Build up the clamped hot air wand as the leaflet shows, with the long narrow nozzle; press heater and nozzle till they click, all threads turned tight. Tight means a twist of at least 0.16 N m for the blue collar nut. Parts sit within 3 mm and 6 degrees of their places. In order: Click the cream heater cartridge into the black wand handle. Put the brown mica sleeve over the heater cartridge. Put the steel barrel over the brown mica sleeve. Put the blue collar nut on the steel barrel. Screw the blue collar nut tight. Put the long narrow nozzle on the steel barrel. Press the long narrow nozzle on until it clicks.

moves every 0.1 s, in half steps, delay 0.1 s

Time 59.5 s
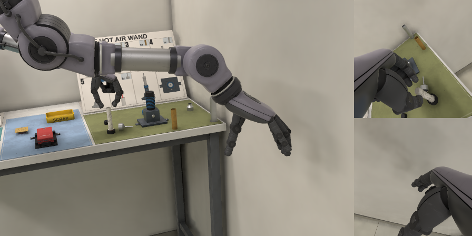C517 R535589474500600500600500505096t515488623i526605624m505606625r484606622l460602603e432525472 L436593597500600500405500469026t515474624i522433625m505432625r489460566l473462559e337516579

L500524500
L500514500
L500504500
hold
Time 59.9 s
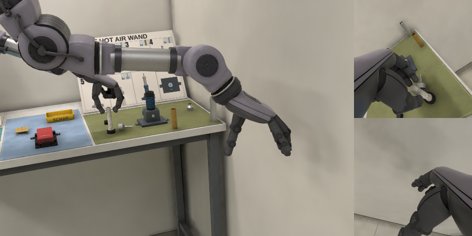C517 R535589474500600500600500505096t515488623i526605624m505606625r484606622l460602603e432525472 L436597597500600500405500469026t515474624i522433625m505432625r489460566l473462559e339517578

hold
L500502500498502500500t500499500i500501500m500501500
L500506502t500496500i500504500m500504500
L500504502500500500500
Lt500496500i500504500m500505500
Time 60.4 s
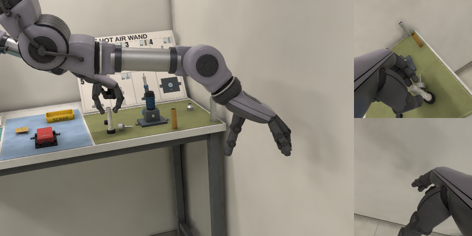C517 R535589474500600500600500505096t515488623i526605624m505606625r484606622l460602603e432525472 L436598597500600499405500470024t515473624i522434625m505434625r489460566l473462559e339517578

Lt500497500i500504500m500505500
Lt500497500i500504500m500505500
Lt500497500i500505500m500505500
Lt500497500i500505500m500505500
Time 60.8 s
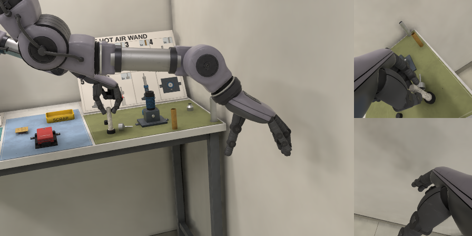C517 R535589474500600500600500505096t515488623i526605624m505606625r484606622l460602603e432525472 L436598597500600500405500469014t515468624i522439625m505440625r489460566l473462559e339517578

L500496500t500497500i500505500m500505500
L500492500t500501500i500500499m500505500
L500484500t501496499i500502499m500501499
L500474500t501490497i500504498m500502498r500500498l500500498
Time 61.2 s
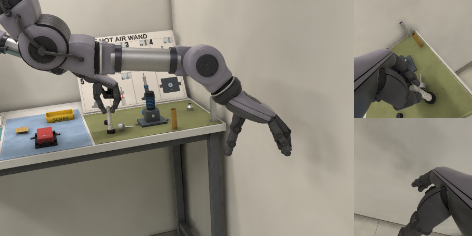C517 R535589474500600500600500505096t515488623i526605624m505606625r484606622l460602603e432525472 L436597597500600500405500469009t515468625i521443626m505444626r489460566l473462559e339517578

L502462502t501486496i500506499m500503498r500500497
L506454506t501490497i500505499l500500497
L519446513i500506498m500504498r500500497
L534438522r500500497l500500498
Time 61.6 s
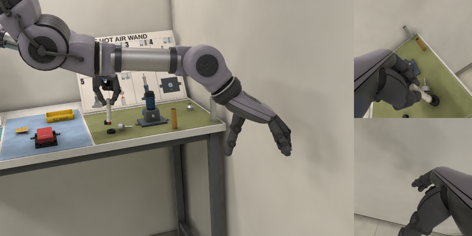C517 R535589474500600500600500505096t515488623i526605624m505606625r484606622l460602603e432525472 L437589598500600500405500469007t515465624i521442626m505444625r489460563l473462557e337515582

L552430533m500505498l500500498
L565428542t501490497r500500497l500500498
L576434549l500500498
L580444553i499506498r500499497l500499498
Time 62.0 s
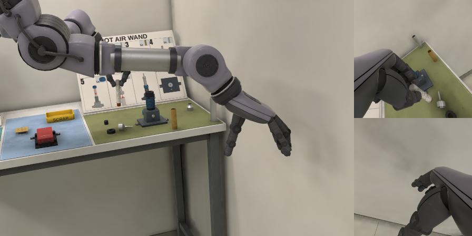C517 R535589474500600500600500505096t515488623i526605624m505606625r484606622l460602603e432525472 L447575604500600499405500469007t515466624i521443625m505444625r489460560l473462555e343513598

L576460549l500499498
L569478543t501489497m500505497r500499498l500499498
L554492534i499507498r500499499
L540498525r500499499l500499499
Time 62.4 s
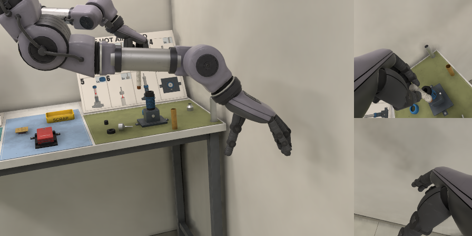C517 R535589474500600500600500505096t515488623i526605624m505606625r484606622l460602603e432525472 L463566615500600499405500469007t515466624i521443625m505444625r488459557l473461552e358511614

L519502513t501488496r500499499l500499499
L506502504r500499499
L500500500t502487496i499507497
Li499508497
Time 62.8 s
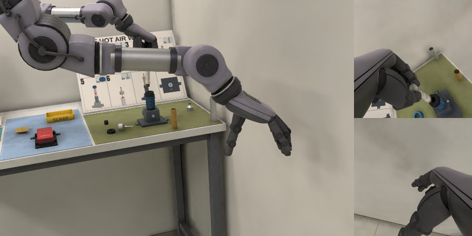C517 R535589474500600500600500505096t515488623i526605624m505606625r484606622l460602603e432525472 L469566618500600499405500469007t515466624i521443625m505444625r488458556l472460551e364513615

L500500500500500498500
L498506500495500492500
L496514500493500486500
L496516502495500490500
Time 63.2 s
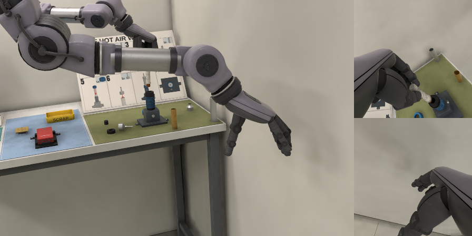C517 R535589474500600500600500505096t515488623i526605624m505606625r484606622l460602603e432525472 L469566618502600498405502469007t515466624i521443625m505444625r488457556l472460551e362512616

L498516500498500496500
L502514498
L500514500
L500508500
